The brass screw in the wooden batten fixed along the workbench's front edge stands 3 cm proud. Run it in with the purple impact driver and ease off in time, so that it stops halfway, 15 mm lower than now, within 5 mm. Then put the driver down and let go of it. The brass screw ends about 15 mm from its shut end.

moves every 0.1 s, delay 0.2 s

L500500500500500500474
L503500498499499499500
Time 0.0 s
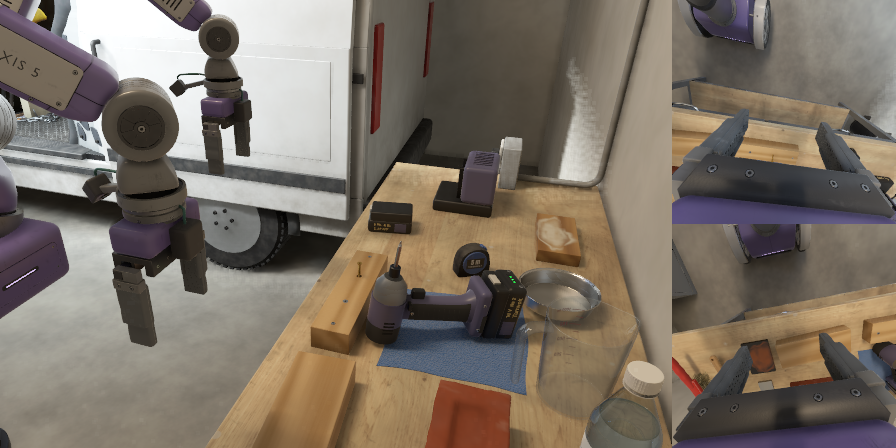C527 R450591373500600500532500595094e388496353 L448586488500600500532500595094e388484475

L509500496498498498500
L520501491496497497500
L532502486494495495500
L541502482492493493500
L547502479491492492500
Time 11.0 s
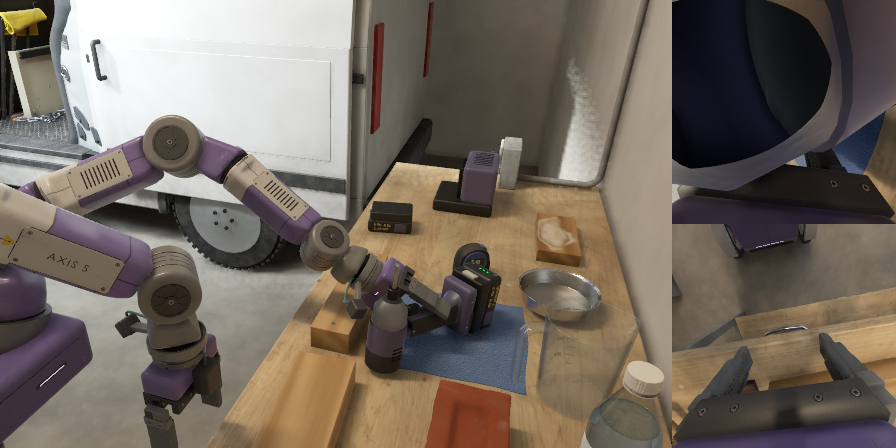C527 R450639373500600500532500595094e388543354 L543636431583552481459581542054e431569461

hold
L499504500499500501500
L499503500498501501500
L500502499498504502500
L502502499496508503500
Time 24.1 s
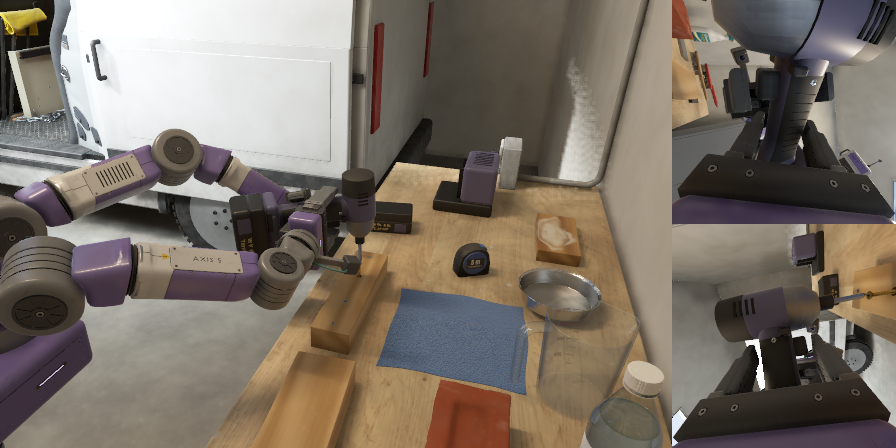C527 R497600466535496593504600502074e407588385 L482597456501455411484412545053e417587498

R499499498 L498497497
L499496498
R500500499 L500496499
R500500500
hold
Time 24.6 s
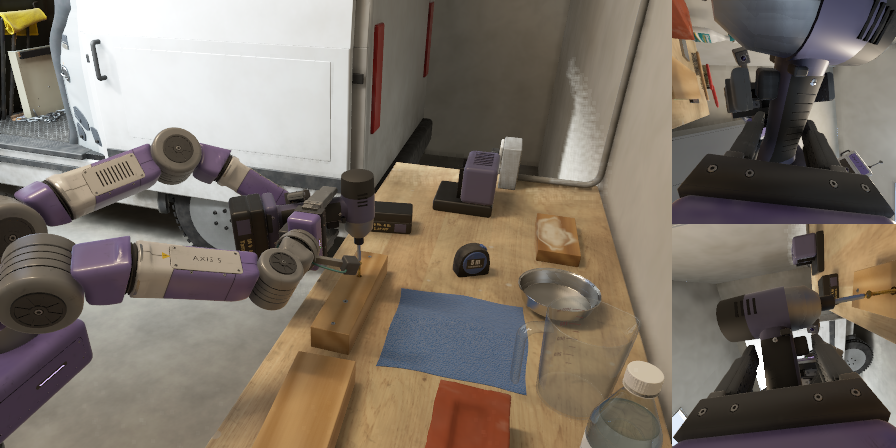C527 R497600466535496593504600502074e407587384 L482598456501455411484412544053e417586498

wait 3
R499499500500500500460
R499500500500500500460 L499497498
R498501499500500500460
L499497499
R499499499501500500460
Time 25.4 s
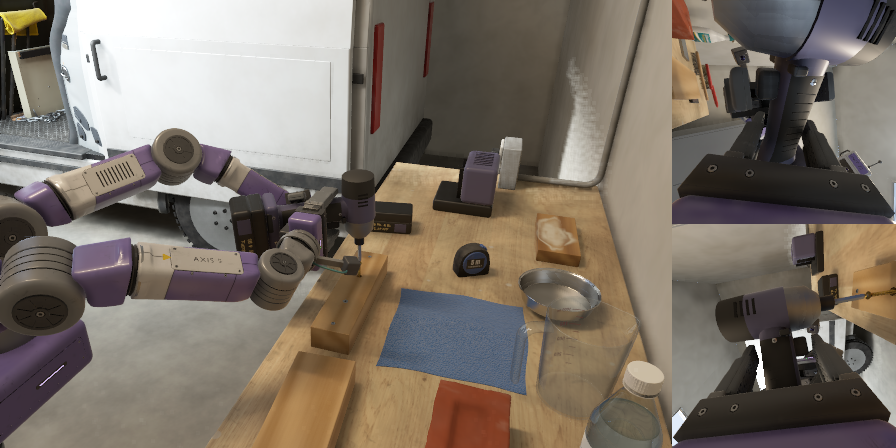C527 R497601466535496593504600502063e407588384 L482598456502455411484412544053e417587498

R500503500500500500490 L499496499
R500504500500500500490 L499497499
R500504499500500500490
R500505499 L499498499
hold
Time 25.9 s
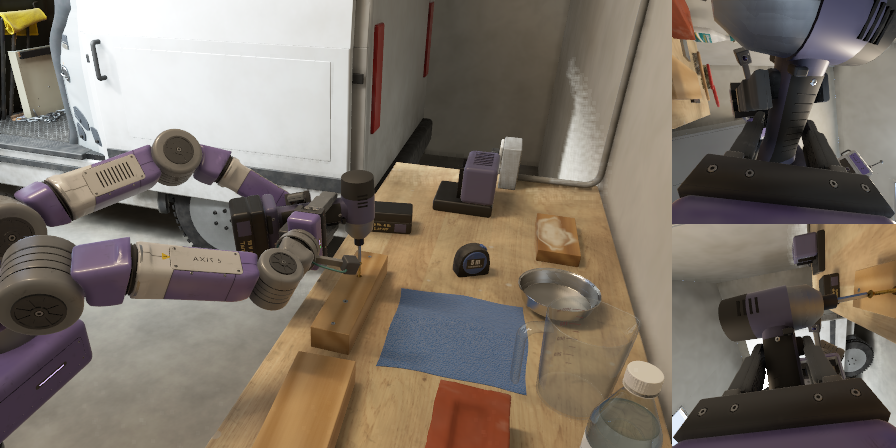C527 R497600466535496594505600503052e407588384 L482599456501455411483412544053e417587498

R500505499 L499498499
R500505500
R500505499 L499498499
R500505500 L499498500
R500505499 L499498499
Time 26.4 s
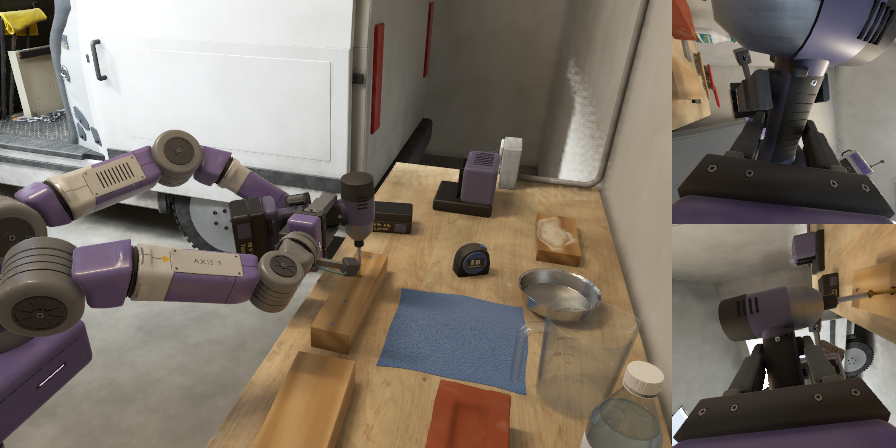C527 R497601466535496594505600503052e408588384 L482599456502455411483412544053e417588498

R501506499 L500498499
L500498499
R501506499 L499498500
L499498500
R500505499 L499498500
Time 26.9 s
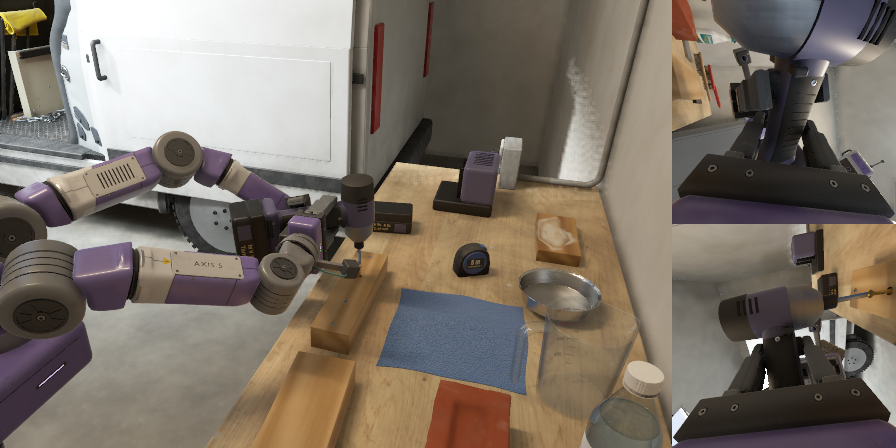C527 R497602466535495594504600503052e408589384 L482600456502455411483412544053e418588498

R500505499 L499498500
R500505499 L499498500
R501506499 L499498500
L499498500
hold
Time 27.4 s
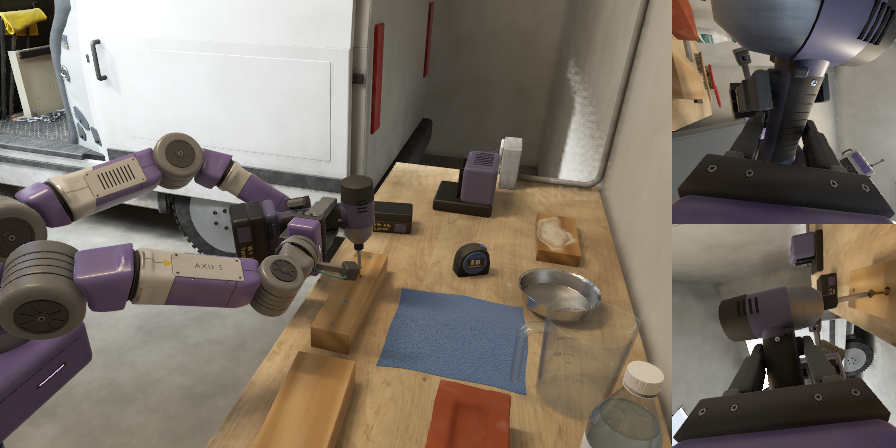C527 R497603466535495594504600503052e408590384 L482601456501455411483412544053e418589498

hold
hold
L499496499
R500503498 L499496499
hold
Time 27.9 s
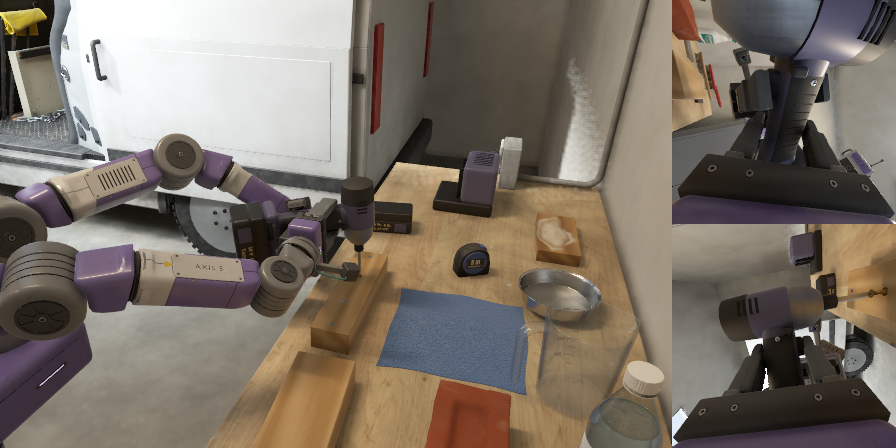C527 R497603466535496594504600503052e408590384 L482602456501455411484412544053e418589498

hold
R500503499499500500522
hold
hold
hold
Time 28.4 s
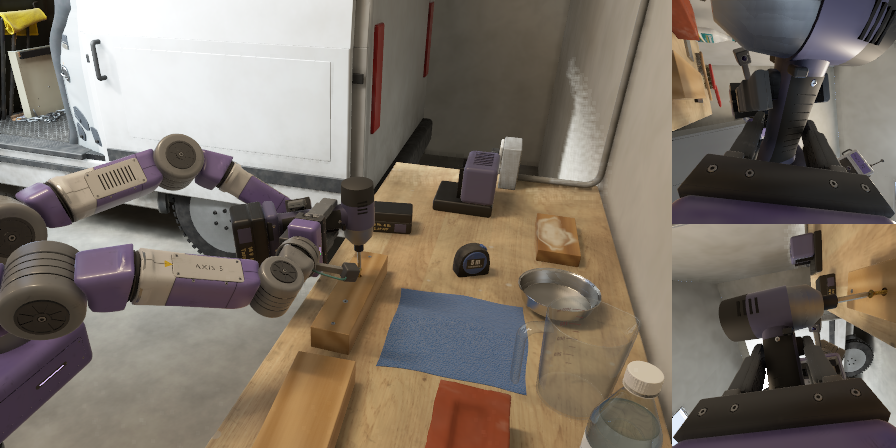C527 R497603466535496594504600503052e408590384 L482602456501455411484412544053e418589498

hold
hold
hold
hold
hold
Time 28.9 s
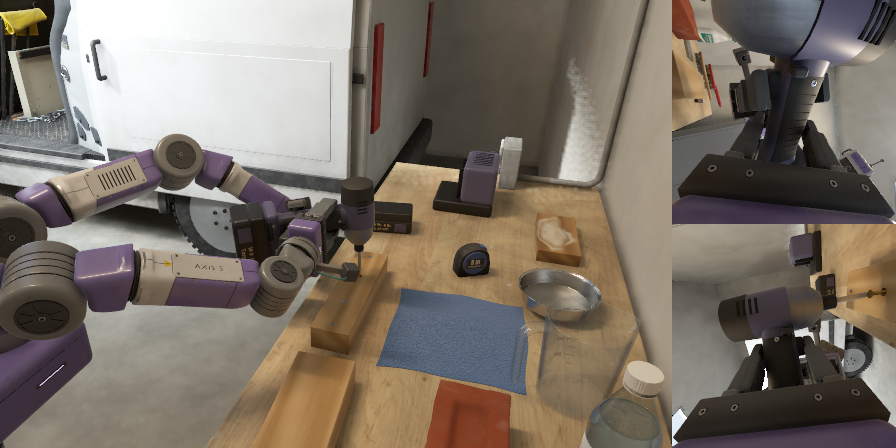C527 R497605466535496593504600503068e408590384 L482602456501455411484412545053e418589498

hold
hold
hold
hold
hold
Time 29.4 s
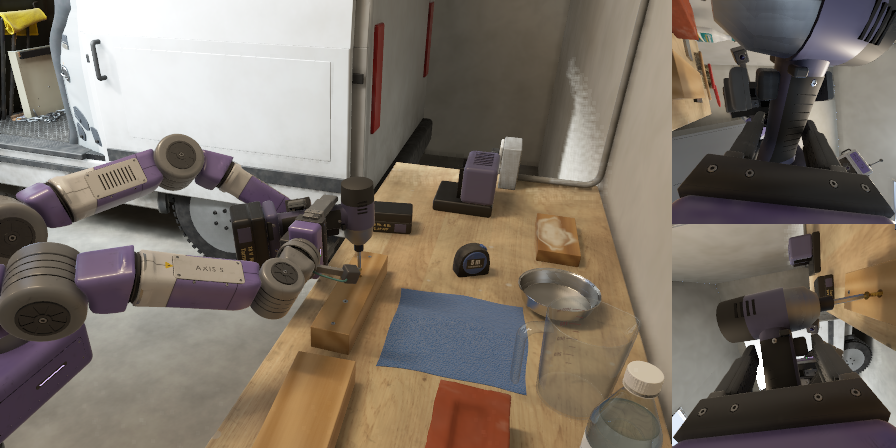C527 R497604466535496594504600502074e408590384 L482602456501455411484412545053e418589498

hold
R499499500
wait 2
R497500494
R494500486
R490500474
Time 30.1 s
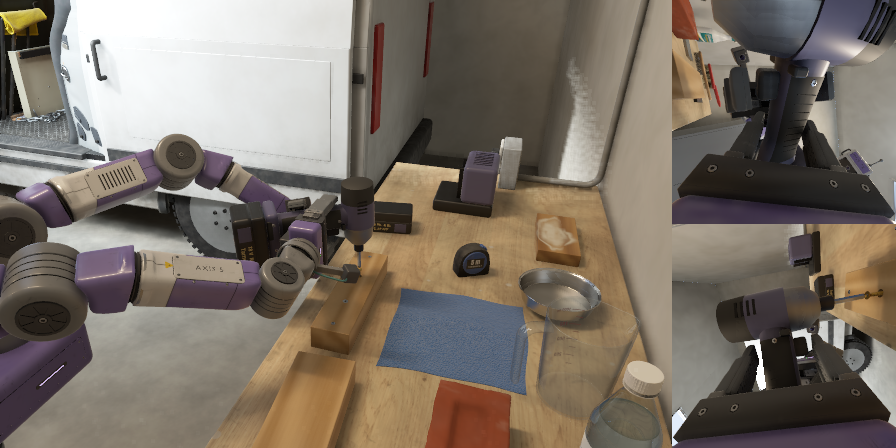C527 R497605465535496594504600502074e408589384 L482602456501455411484412545053e418589498

R485501464 L499495499
R481500456 L499490499
R477499453500500500500 L500483498500499499500
R471497455500501499500 L502478496501497496500
R464495459500502499500 L506478495503494492500
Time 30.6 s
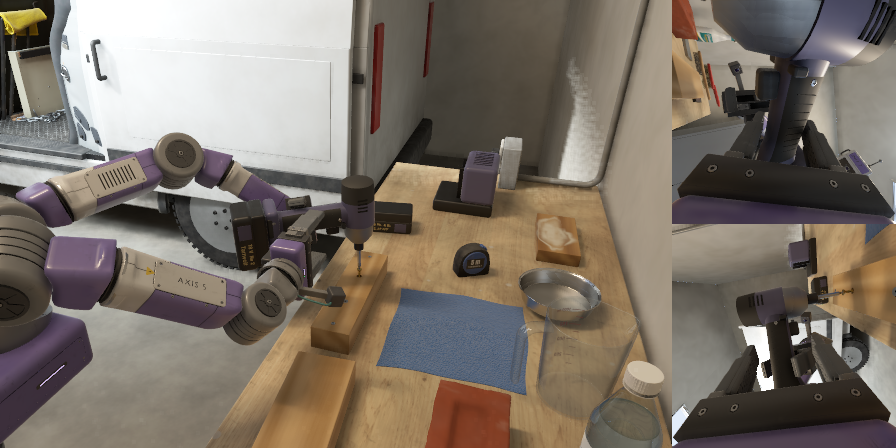C527 R488605446536496593504600503074e406571367 L482599456502455411484412544053e417587498

R460494463500503500500 L509482494505492489500
R459493465500503500500 L511488493506490487500
R459493466500503500500 L512491493505489486500
R459493465500503500500 L512491493505489486500
R461493468500503500500e475475481 L512491493506490487500
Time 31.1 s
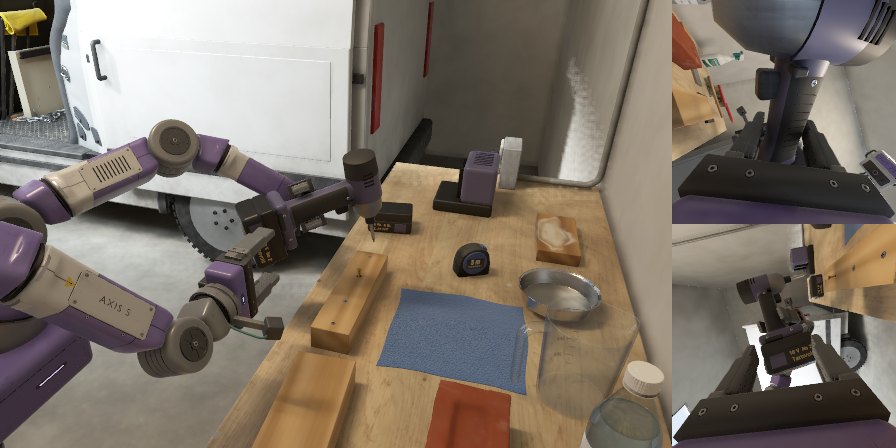C527 R468602426542496591505600503074e395552351 L488593453508462408460414531053e417581497

R466493471500502500500e477479485 L512491493507491487500
R475495479500501500500 L512492493507491486500
R485498487500501500500 L512493493507491486500
R492499494 L512494493507491486500
L512494494508492486500
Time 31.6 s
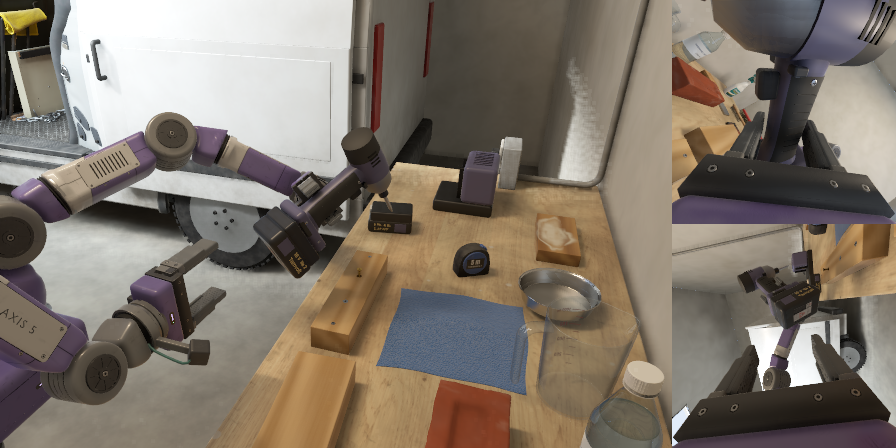C527 R453599413546496589504600502074e384542343 L495591450516472405434425511053e417577495

L512494494508492486500
L512494493509492486500
L511494493509493486500
L511494494509494486500
L512494494509494486500
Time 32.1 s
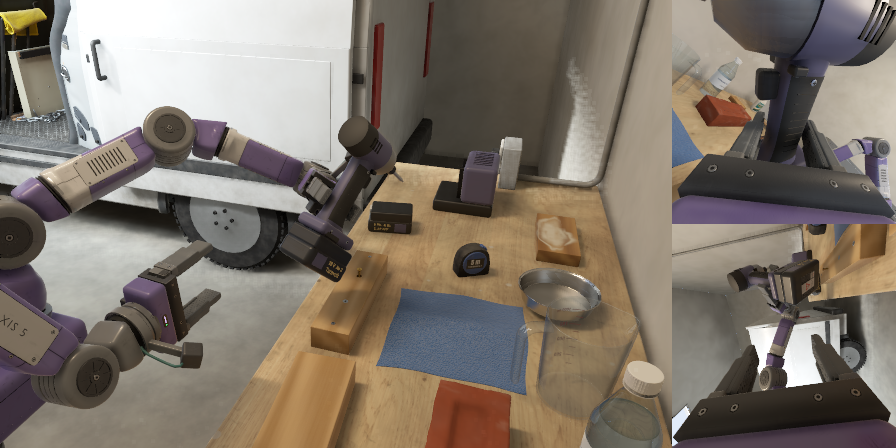C527 R452599412546496589504600502074e383542343 L502589447525483405417446488053e417574493

L512494494510494486500
L511495494510495486500
L511495494510495486500
L512496494510495486500
L512496494511496486500
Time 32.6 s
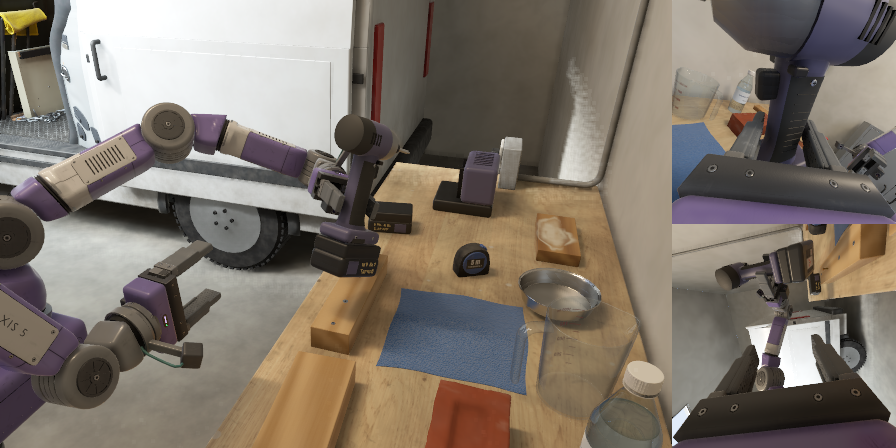C527 R452599412546496589504600502074e383542343 L509589444532494405408473471053e419572490

L511496494511496486500
L511496494511496485500
L511497495511497486500
L511497495511497486500
L512498495511497486500
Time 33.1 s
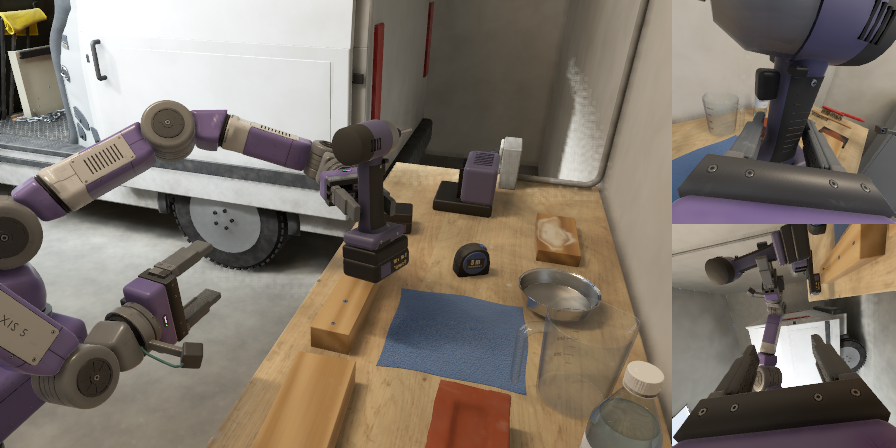C527 R452599412546496589504600502074e383542343 L516589441538505408408505462053e421570486

L511499495512498487500
L511499495512498487500
L511499495512499487500
L511500495513499487500
L511501495513499487500
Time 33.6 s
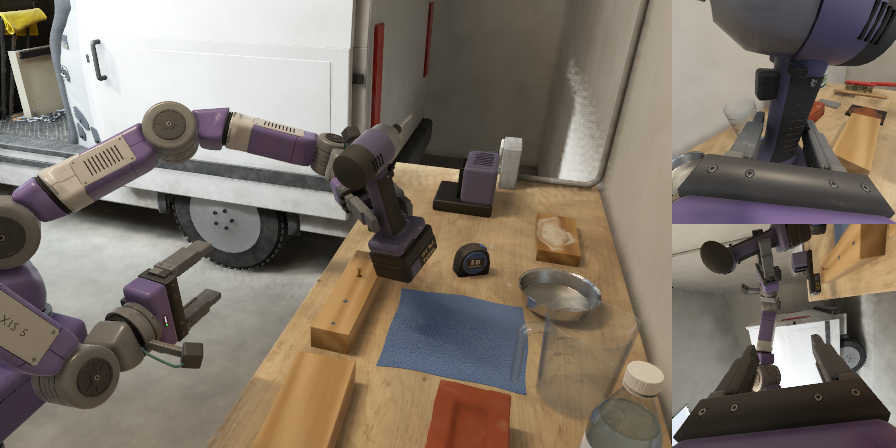C527 R452599412546496589504600502074e383542343 L523591438544516412414537464053e423570482

L511503495513500487500
L511504495513500487500
L511505496513500488500
L510505495513501488500
L510508496513502488500
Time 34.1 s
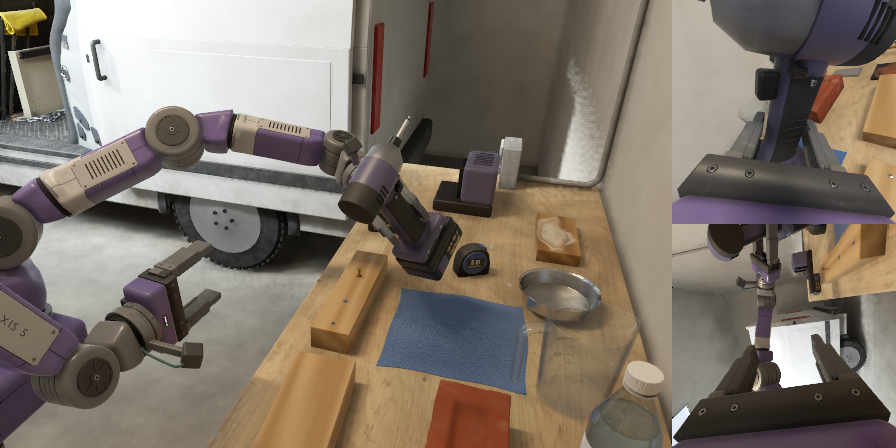C527 R452599412546496589504600502074e383542343 L530595435550527417427564477053e426571477

L510510495513502489500
L511513496514502489500
L511514495514502489500
L511517496514503489500
L510519496514503490500
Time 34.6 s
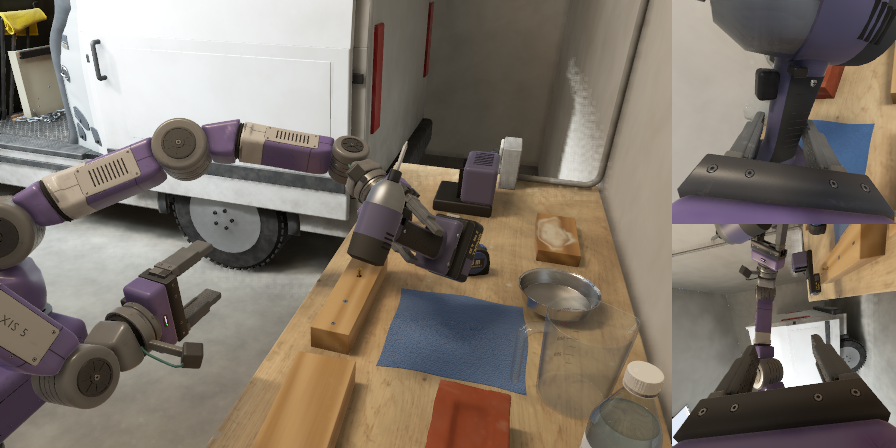C527 R452599412546496589504600502074e383542343 L537603432553537424442581499053e431575471

L510523497514503490500
L510524497514503490500
L510527496514504491500
L509530496512504492500
L505533498507502494500
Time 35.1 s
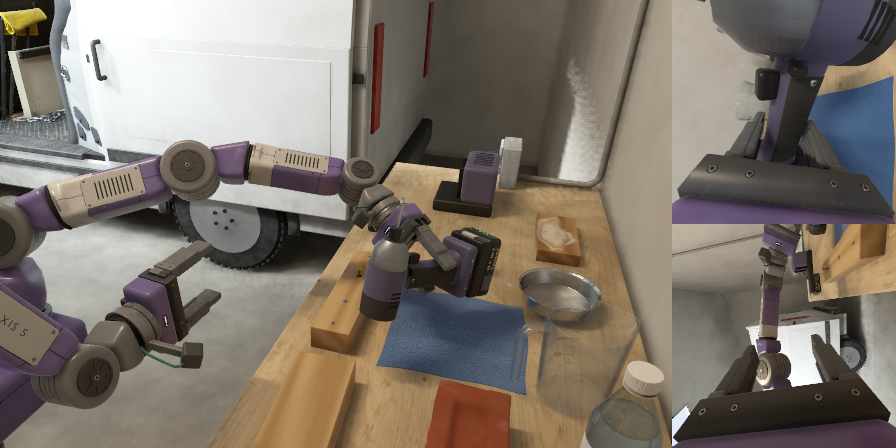C527 R452599412546496589504600502074e383542343 L543619430556547432459587527053e435584464

L502532501503500497500
L499523503
L498513501
L499505501
L498502501
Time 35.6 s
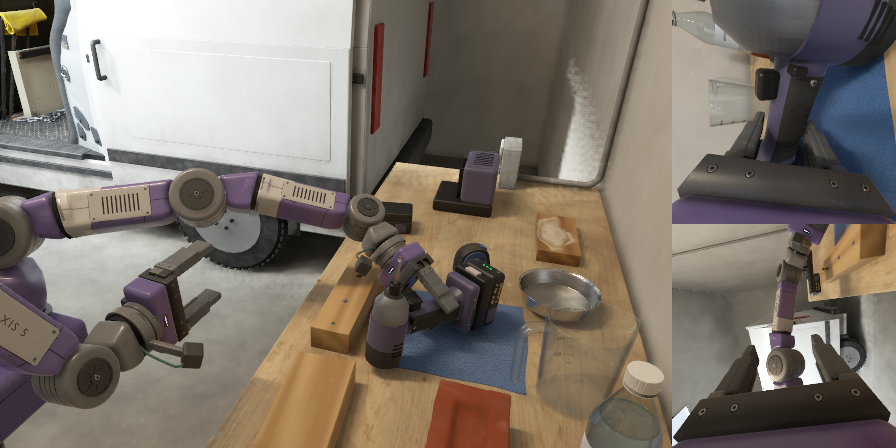C527 R452599412546496589504600502074e383542343 L545635429557550435464587535053e437594463

hold
hold
L499500500500500500515
hold
L499500500
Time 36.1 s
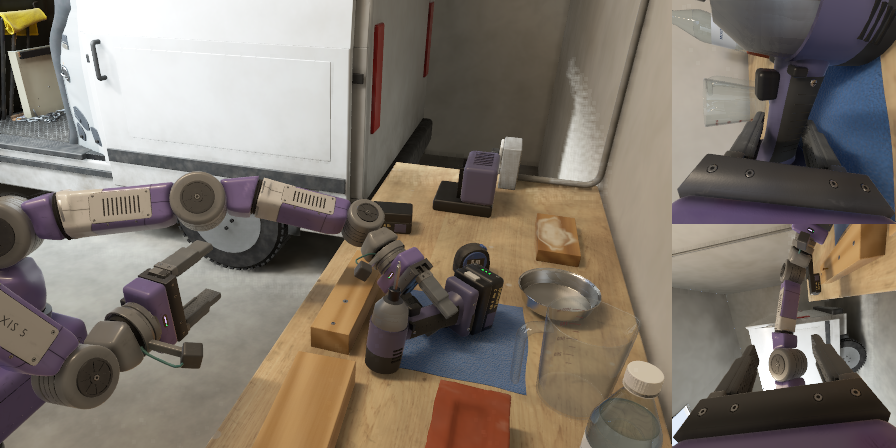C527 R452599412546496589504600502074e383542343 L545637429557549435464587534053e437595462

hold
hold
hold
L500503501
L496499504
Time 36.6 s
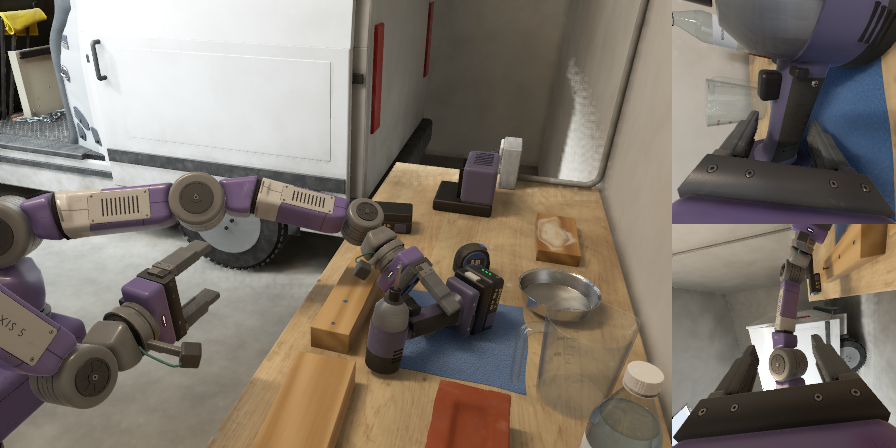C527 R452599412546496589505600502074e384542343 L545636429557549435464587534068e437595462

L492495508
L487489515
L483485518
L481477521
L480471522
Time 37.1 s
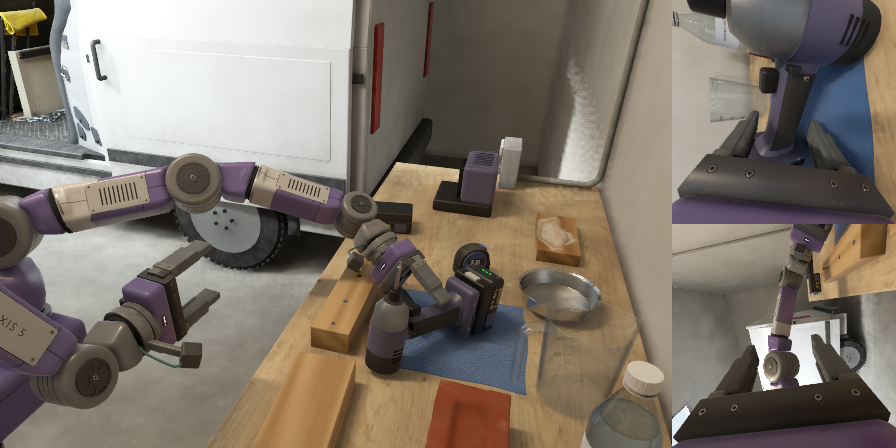C527 R452599412546496589505600502074e384542343 L540632435558549435464587534068e433585471

L482466520
L485467517
L489475512
L493484507
L497493503
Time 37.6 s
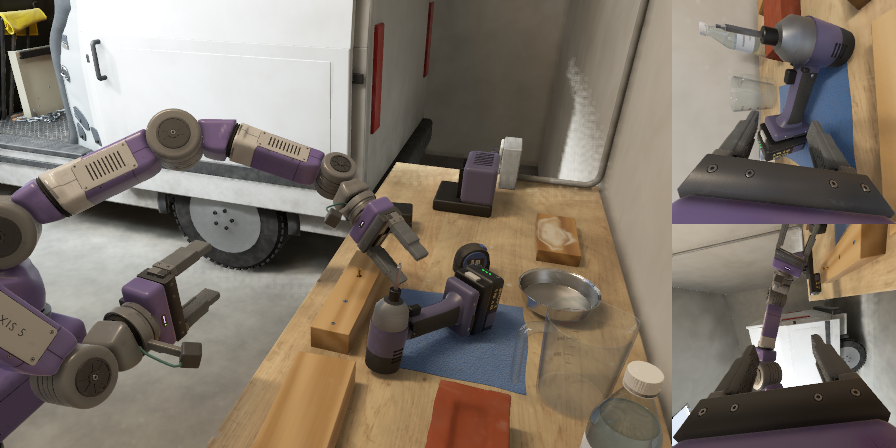C527 R452599412546496589505600502074e384542343 L531616445558549435464587534068e425570480

L500498501
hold
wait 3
L501501500
hold
hold
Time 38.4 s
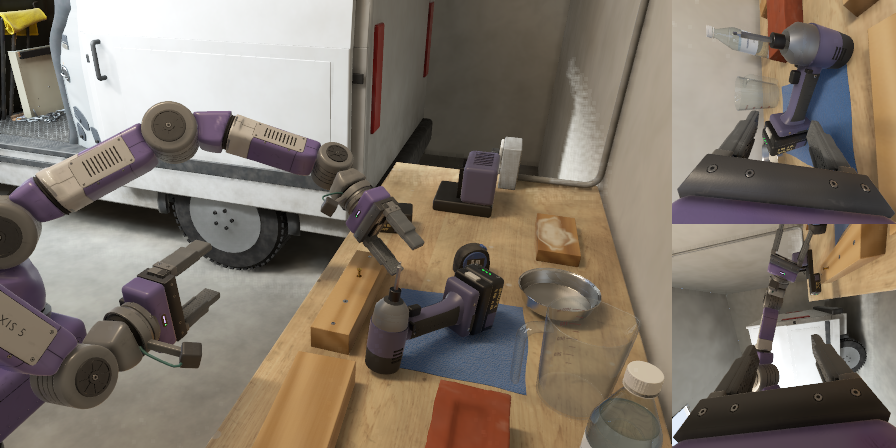C527 R452599412546496589505600502074e383542343 L530614445557549435464587534068e424569480

hold
hold
hold
hold
hold
